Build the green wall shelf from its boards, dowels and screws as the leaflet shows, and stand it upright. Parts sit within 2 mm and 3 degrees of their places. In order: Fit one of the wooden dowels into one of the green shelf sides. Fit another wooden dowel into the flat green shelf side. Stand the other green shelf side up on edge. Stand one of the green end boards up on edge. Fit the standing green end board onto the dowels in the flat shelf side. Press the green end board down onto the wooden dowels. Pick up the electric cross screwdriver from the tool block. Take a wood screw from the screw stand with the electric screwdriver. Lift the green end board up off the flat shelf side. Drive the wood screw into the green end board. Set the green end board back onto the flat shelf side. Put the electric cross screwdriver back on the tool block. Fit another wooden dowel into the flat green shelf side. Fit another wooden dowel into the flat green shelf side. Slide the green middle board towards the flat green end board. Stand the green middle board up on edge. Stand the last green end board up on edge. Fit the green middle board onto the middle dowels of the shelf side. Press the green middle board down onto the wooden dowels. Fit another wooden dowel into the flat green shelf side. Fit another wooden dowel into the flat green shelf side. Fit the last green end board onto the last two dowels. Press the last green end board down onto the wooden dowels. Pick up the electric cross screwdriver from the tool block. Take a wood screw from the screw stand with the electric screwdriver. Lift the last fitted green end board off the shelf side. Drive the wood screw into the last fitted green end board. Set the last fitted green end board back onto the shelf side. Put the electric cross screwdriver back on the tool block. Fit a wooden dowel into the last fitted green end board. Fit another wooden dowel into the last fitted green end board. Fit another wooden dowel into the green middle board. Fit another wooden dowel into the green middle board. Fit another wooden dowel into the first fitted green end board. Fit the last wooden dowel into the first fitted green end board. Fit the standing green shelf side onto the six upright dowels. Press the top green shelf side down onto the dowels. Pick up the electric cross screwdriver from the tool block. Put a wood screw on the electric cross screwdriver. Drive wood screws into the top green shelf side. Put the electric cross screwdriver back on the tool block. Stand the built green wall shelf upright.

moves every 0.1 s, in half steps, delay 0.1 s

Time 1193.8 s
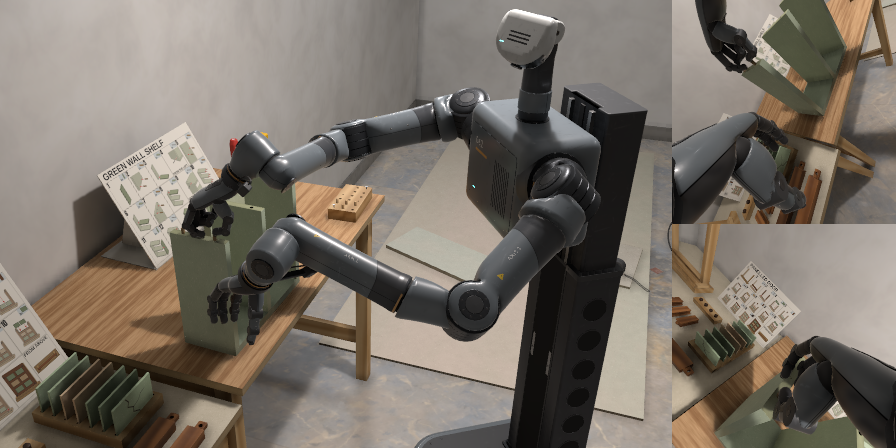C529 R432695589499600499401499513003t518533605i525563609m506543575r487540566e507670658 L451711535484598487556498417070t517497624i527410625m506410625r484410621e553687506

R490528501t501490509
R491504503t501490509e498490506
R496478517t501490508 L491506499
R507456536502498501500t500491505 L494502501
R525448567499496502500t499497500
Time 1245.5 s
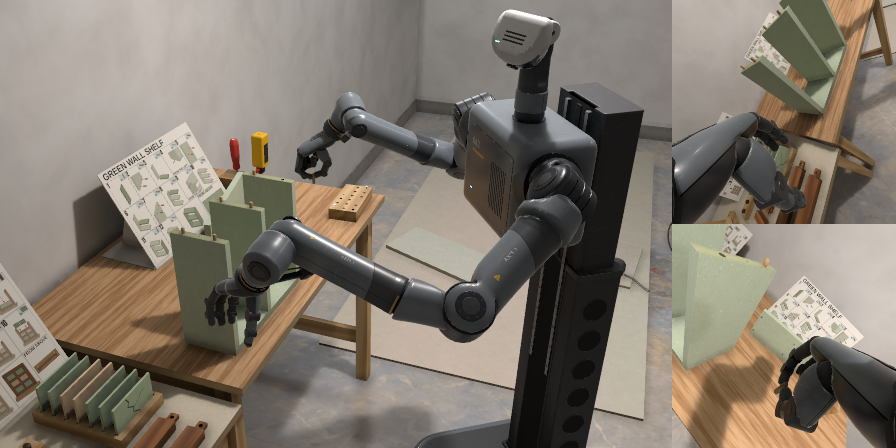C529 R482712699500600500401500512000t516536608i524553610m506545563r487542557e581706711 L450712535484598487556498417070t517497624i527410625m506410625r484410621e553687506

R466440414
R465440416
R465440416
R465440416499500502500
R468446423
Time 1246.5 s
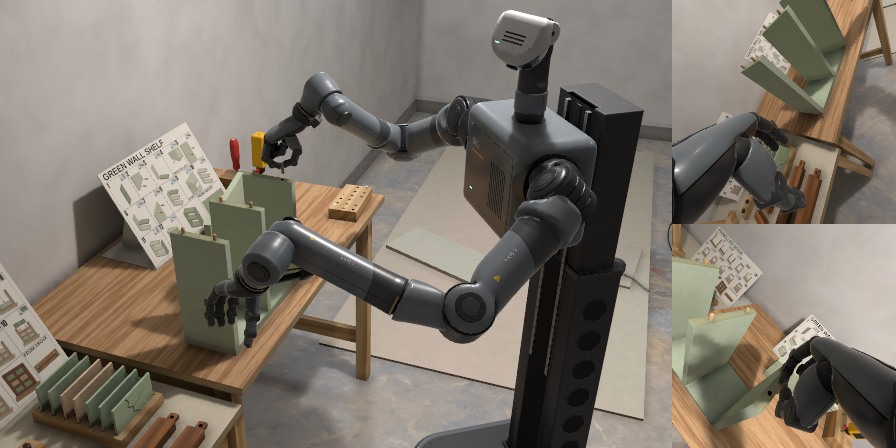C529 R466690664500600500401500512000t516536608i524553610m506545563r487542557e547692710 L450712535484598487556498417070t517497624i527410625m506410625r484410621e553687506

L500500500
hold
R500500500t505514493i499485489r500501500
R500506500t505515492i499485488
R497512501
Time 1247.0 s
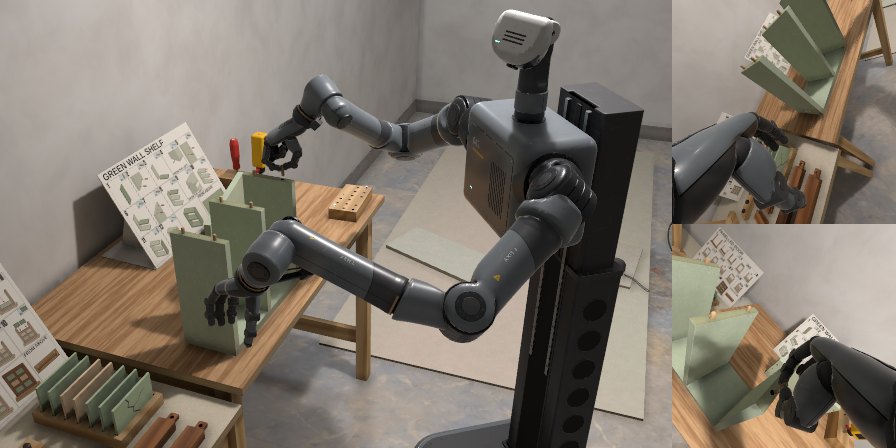C529 R466691664500600500401500512000t516536608i524553610m506545563r486543557e548693710 L450712535484598487556498417070t517497624i527410625m506410625r484410621e553687507

R496514499500502500500
R498510499
R501508498
R501510498
R500510500
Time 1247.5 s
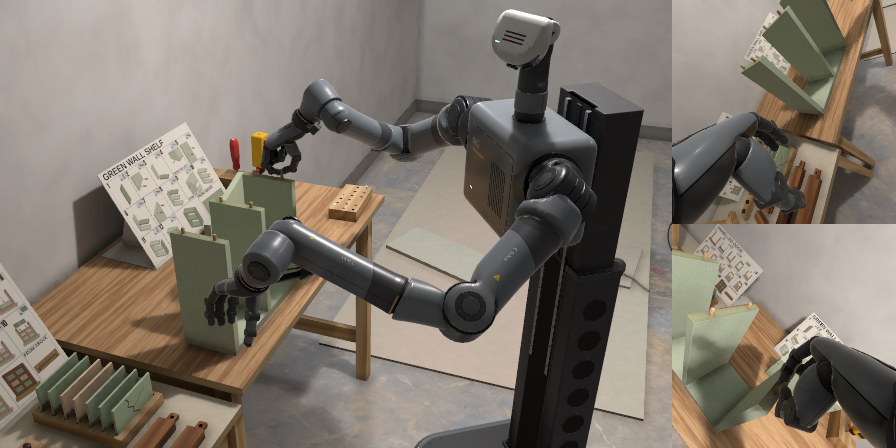C529 R465694663500600500401500513000t516536608i524553609m506545563r486543557e548694710 L450712535484598487556498417070t517497624i527410625m506410625r484410621e553687507

R500512500
hold
hold
hold
hold
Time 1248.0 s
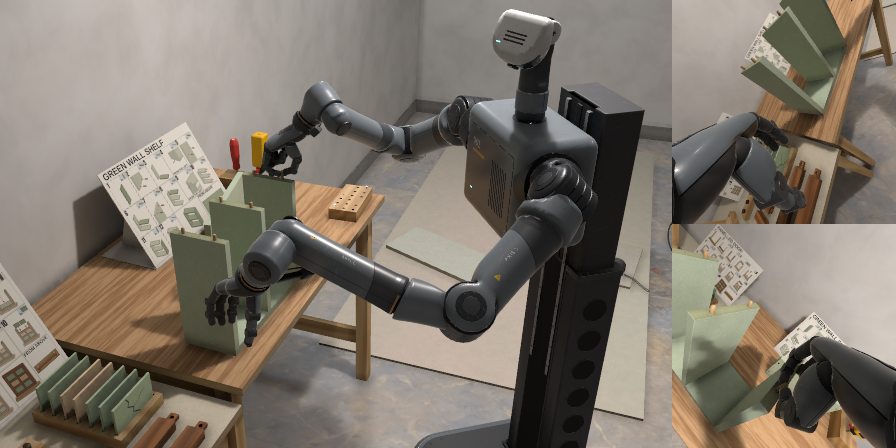C529 R465695664499600500401499513000t516535607i524553609m506545563r486543557e549694710 L450712535484598487556498417070t517497624i527410625m506410625r484410621e553687507

R498504499t504513494i499487491
R500500500t502506498i500494497
Rt500499500i500501500
R498498499
R497482498t500498500i500502500
R491468499t500498500i500503500
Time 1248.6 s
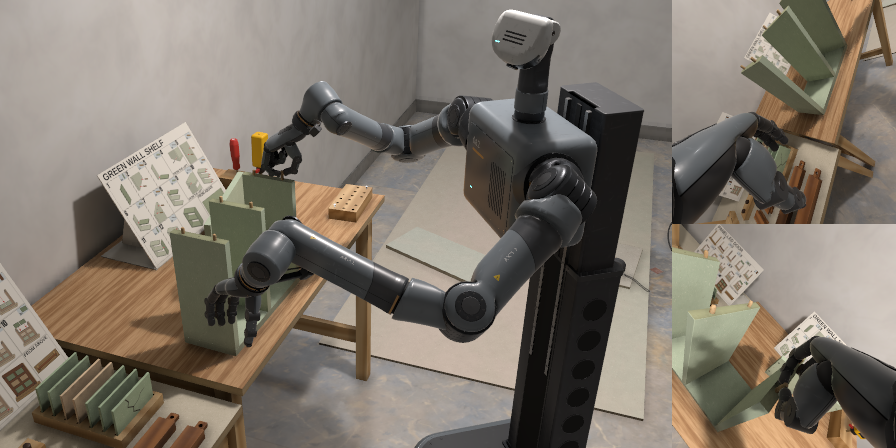C529 R465694664500600500401500513000t516533608i525554609m506545563r486543557e548693710 L450712535484598487556498417070t517497624i527410625m506410625r484410621e553687507

R484480499t501496500i501505500m500500501
R481502499t501495500i501508500m500499505r500498504
R487516498t501497500m500498507r500497506
R496522499m500499508r500498507
R500534500t501501501m500500506r500499506
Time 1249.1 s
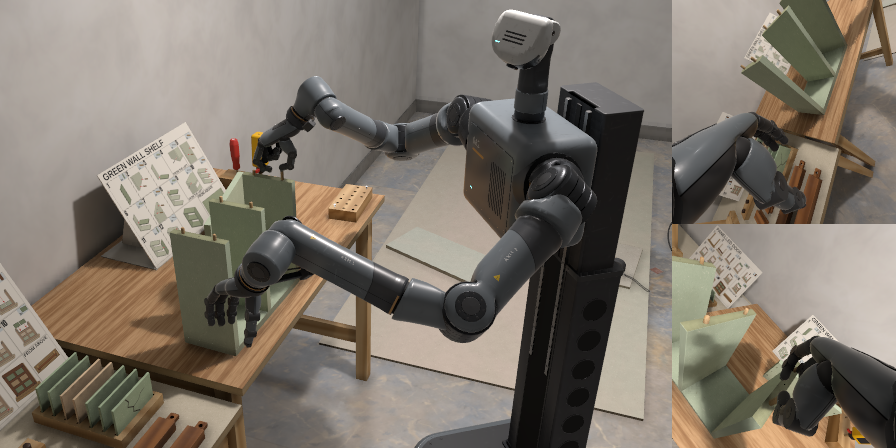C529 R462692663500600500401500513007t517529607i525562609m506543569r487541561e545692709 L450712535484598487556498417070t517497624i527410625m506410625r484410621e553687506

R497542501m500501504
R496546502
R494550501t501498504m500500502r500500501
Rm500500501
R492540502
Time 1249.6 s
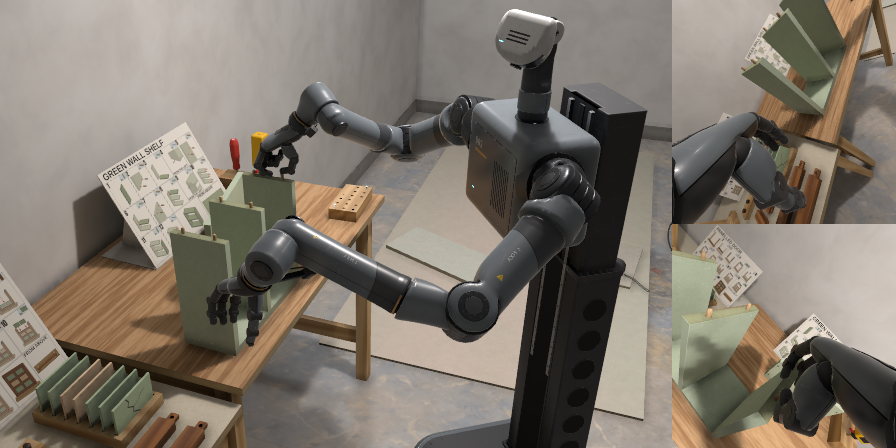C529 R463695663498600500401498513005t517532603i525563609m506544574r487540566e547694710 L451712535484598487556499417070t517497624i527410625m506410625r484410621e553687507

Rt501496507
Rt501495508
R492540502
R493544500t501494509 L492504502
R496548499t501493510
R496548499
R494546501t501491511
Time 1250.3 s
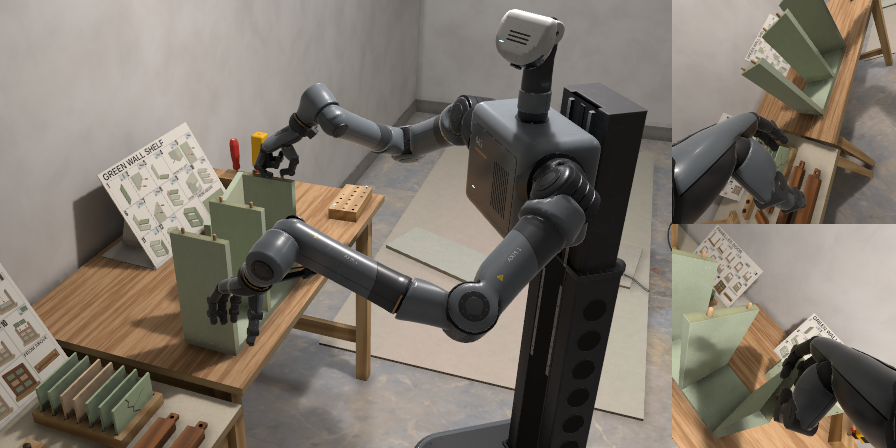C529 R463695663498600500401498513003t517533603i525563609m506544575r487540566e548694710 L451712535484598487556499417070t517497624i527410625m506410625r484410621e553687506

L489506502
Rt501488511
Rt501487511
R492544502t501486510
R492526502t501486510
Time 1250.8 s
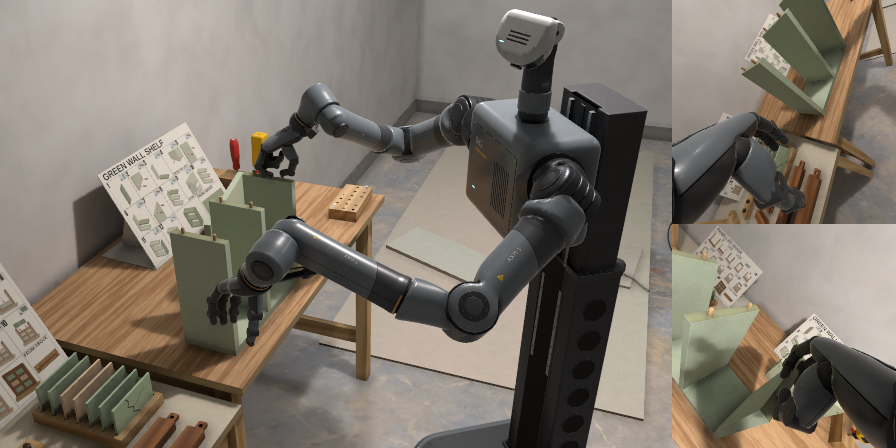C529 R463695663498600500401498513004t518533606i525563609m506544575r487540566e548694710 L451712535484598487556499417070t517497624i527410625m506410625r484410621e553687507

R492502502t501486509
R486470507501498498500t501486508
R482444517
R468448534501496503500t499498499
R449476550500494500500t499508494
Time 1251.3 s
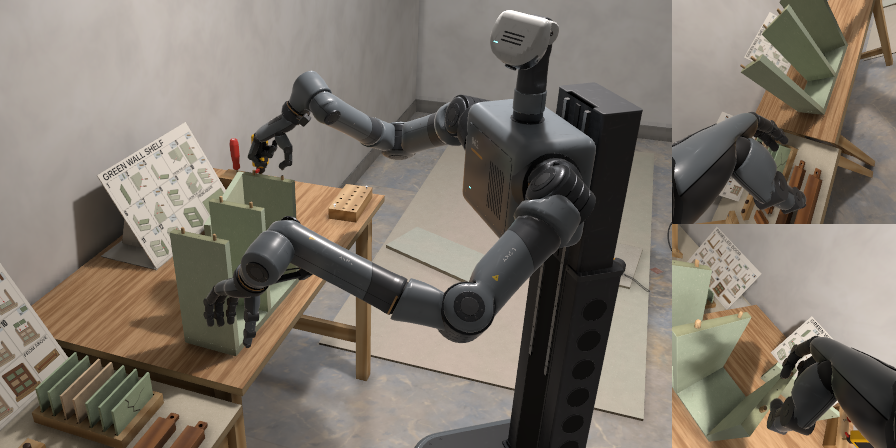C529 R458686667500600500401500511017t519519615i525563609m506544575r487540566e542689709 L450712535484598487556498417070t517497624i527410625m506410625r484410621e553687506

R434514562500494500500t498510493
R427542564500494500500t499508495
R429556563500492500500
R432556561501492503500
R435558560501494503500
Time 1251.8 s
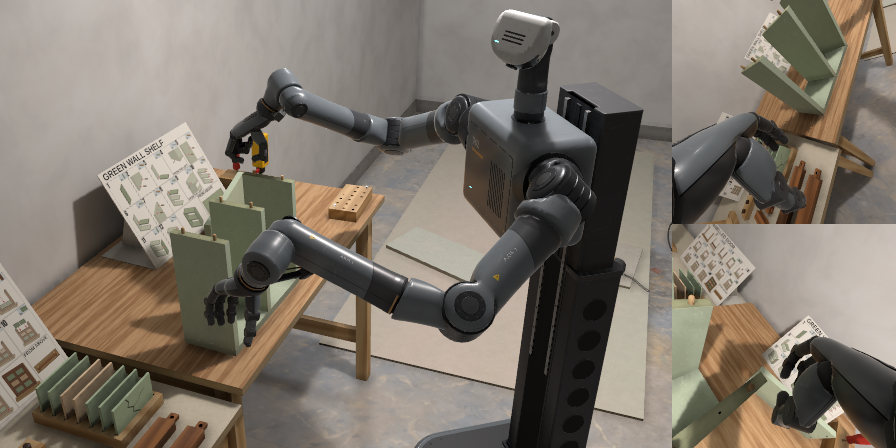C529 R440696684501600500400501504007t517529608i525563609m506544575r487540566e540688709 L449712535484598487556498417070t517497624i527410625m506410625r484410621e553687507

R437558561501494503500
R438556557501494503500
R441552552499494502500
R455542542
R468528529501498503500
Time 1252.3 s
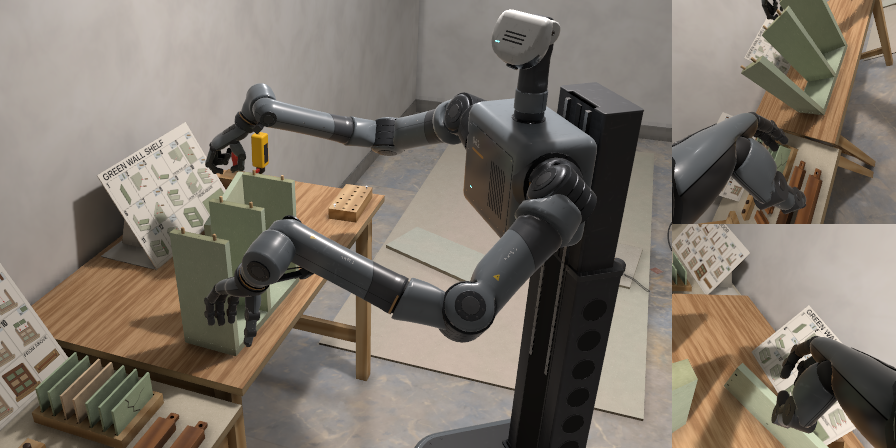C529 R425710699501600499400501499007t517529608i525563609m506544575r487540566e534686705 L449712535484598487556498417070t517497624i527410625m506410625r484410621e553687507

R484514513
hold
hold
hold
B504500495
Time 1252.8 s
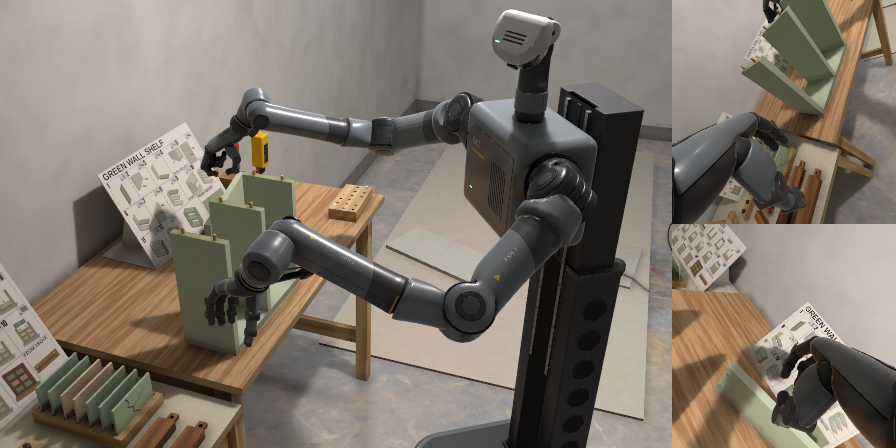C529 R423712701500600500400500499007t517529608i525563609m506544575r487540566e533686704 L450712535484598487556498417070t517497624i527410625m506410625r484410621e553687507

B514500481
R498502503 L497502501 B527499462
R494508506 L491506503 B538498448
L489506507 B542498445
R495506504 B538498452
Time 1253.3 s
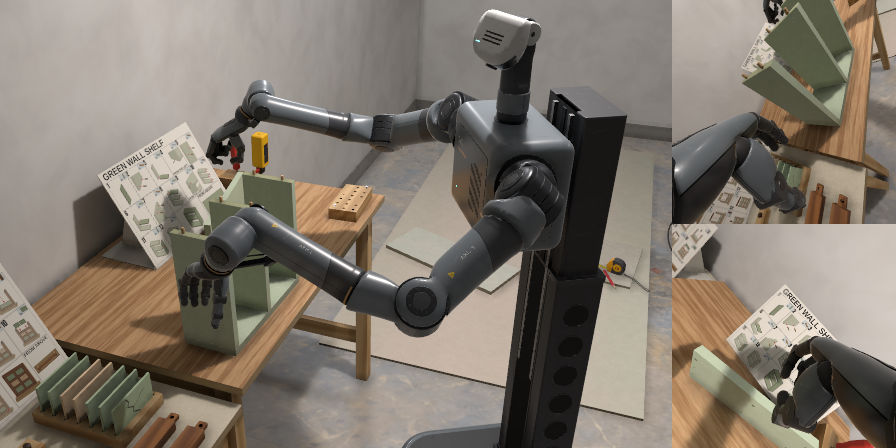C529 R423712725500600500401500513007t517529608i525563609m506544575r487540566e534686712 L426713557483598490543498410070t517497624i527410625m506410625r484410621e524687514

B528499465
R511490496 L511494496 B514500483
R507490492 L512494492
R507492492502498501500
hold
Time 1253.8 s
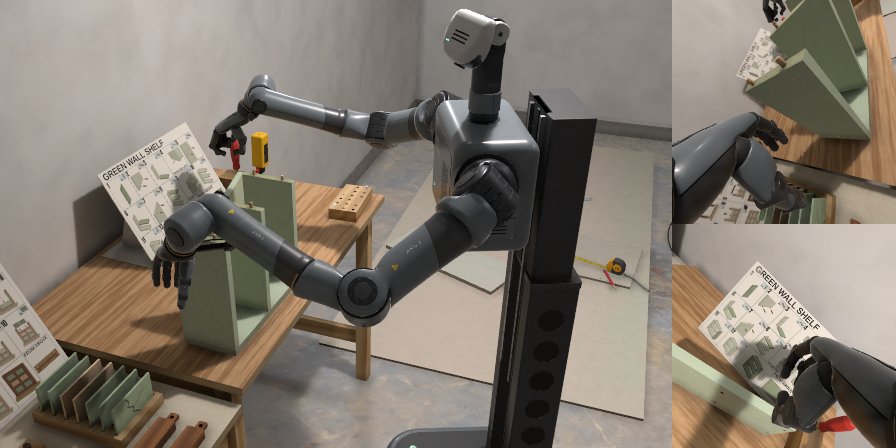C529 R424711735500600500402500519007t517529608i525563609m506544575r487540566e532686716 L416712567482598491538498407070t517497624i527410625m506410625r484410621e511687518

L497502501
hold
hold
hold
hold
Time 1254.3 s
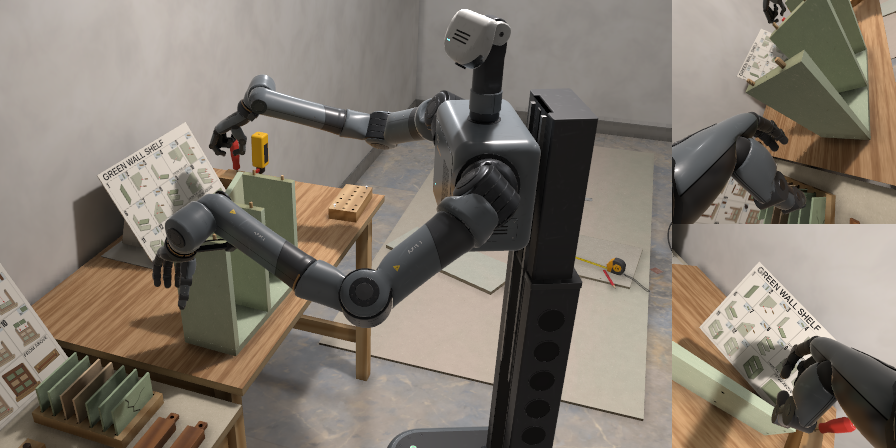C529 R424712736500600500402500519007t517529608i525563609m506544575r487540566e533686716 L416712568482598491537498407070t517497624i527410625m506410625r484410621e511687518

hold
hold
R499510502e500508500 L499508502e500508500
R500522500e500522500 L500522500e500522500
R501538498e500538500 L501538498e500538500
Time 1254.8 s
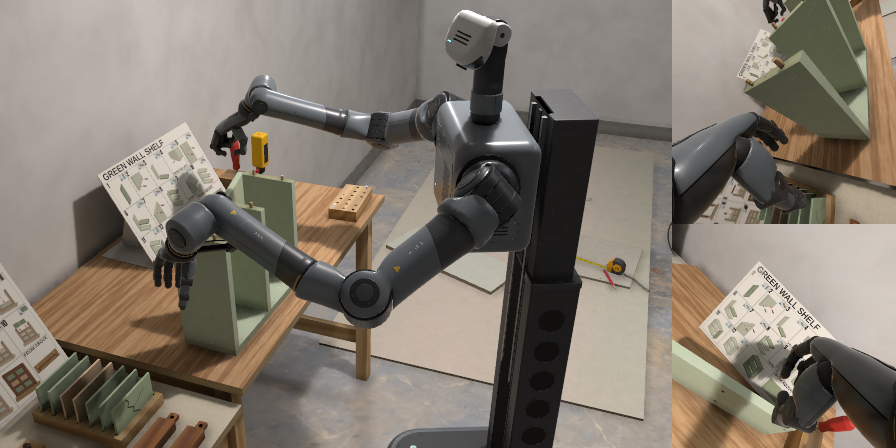C529 R424714736500600500402500519007t517529608i525563609m506544575r487540566e533688716 L416715568482598491537498407070t517497624i527410625m506410625r484410621e511689518

R500548500e500546500 L500548500e502546501
R500552500e501546498 L500552500e502546501
R500546500e501542498 L500546500e502542501
R500532500e499536502 L500534500e500536500
R502516501e499526502 L502516501e496526499
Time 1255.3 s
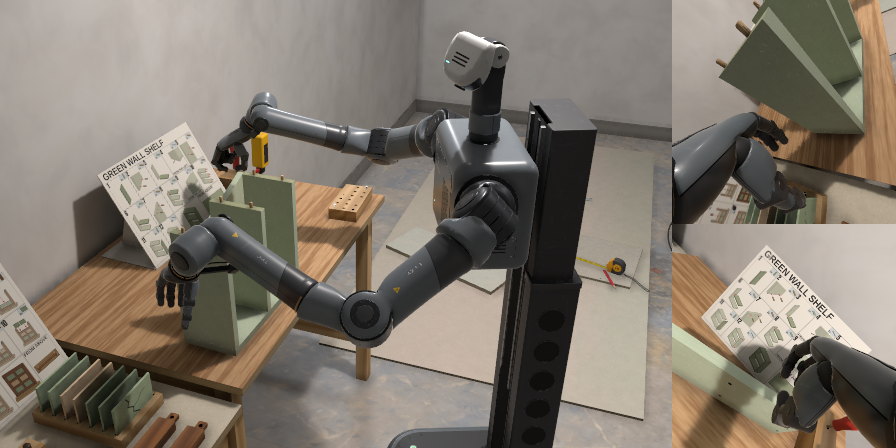C529 R424726736500600500402500519007t517529608i525563609m506544575r487540566e533699716 L416727568482598491537498407070t517497624i527410625m506410625r484410621e511701519

hold
hold
hold
hold
hold
Rt500498502i500503504m500500502r500500501
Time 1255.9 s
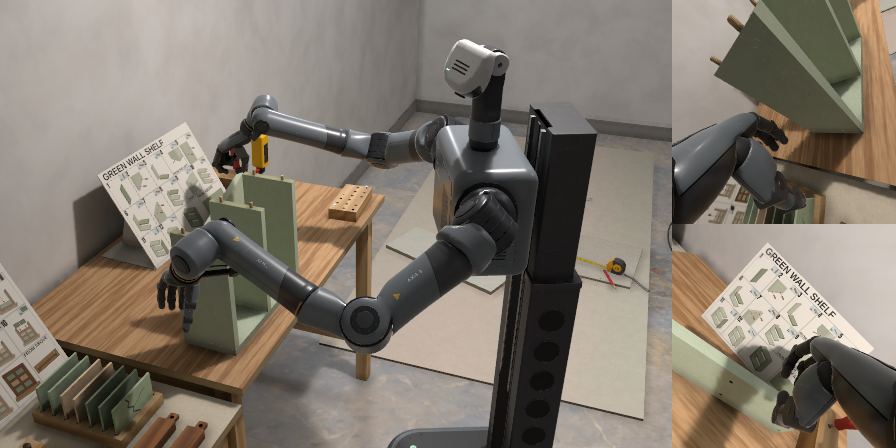C529 R424727736500600500402500519007t517529608i525563609m506544575r487540566e533701716 L416727568482598491537498407070t517497624i527410625m506410625r484410621e511702518

Rt499489511i501515513m500503518r500499510
Rt499473516i502531516m500519539r500508535
Rt500465512i503536510m500552546r498533552
Rt501468503i503528501m500555532r496560543
Rm500539512r495555521
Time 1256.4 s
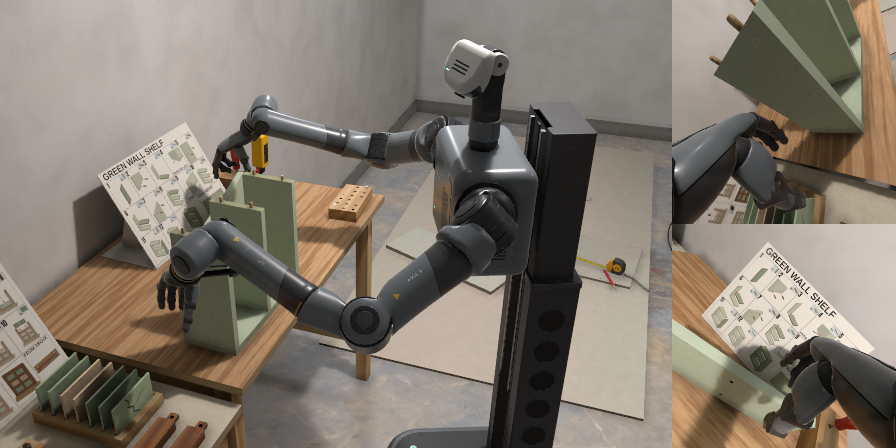C529 R424727736500600500402500519081t517496624i529602625m506586625r485568619e533701716 L416727568482598491537498407070t517497624i527410625m506410625r484410621e511702518

Rm500522500r497533504
Rm500510499r498517498
Rt500499500
Rt500502501m500501499r500504499
R500506496t500514502i499494501m500494500r501494500
